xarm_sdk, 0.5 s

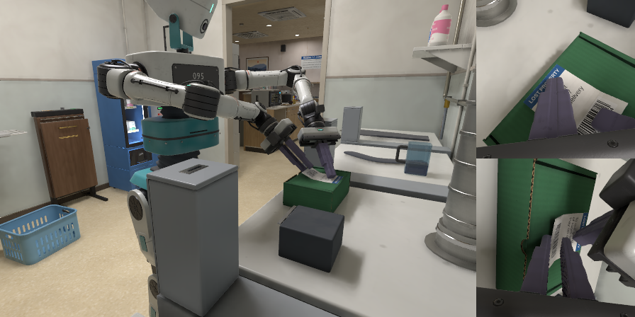R 489 155 949, 75 9 -66, 65 7 76, 14. L 569 163 942, 55 -44 -71, -63 -78 0, 0. Base. Camera 870 -620 1206, -64 73 -26, 75 66 -1
right.set_servo_cartesian([489.1, 154.7, 948.9, 131.0, -0.3, 96.5])
right.set_gripper_position(95)
left.set_servo_cartesian([568.6, 163.0, 942.2, 180.0, -44.9, -38.7])
left.set_gripper_position(0)
base.move(0.0, 0.0, 0.0)

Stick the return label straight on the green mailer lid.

right.set_servo_cartesian([493.3, 118.9, 954.0, 131.0, -0.3, 96.5])
right.set_gripper_position(94)
left.set_servo_cartesian([567.9, 163.6, 936.3, 179.7, -44.3, -38.5])
base.move(0.1, 0.1, 0.0)
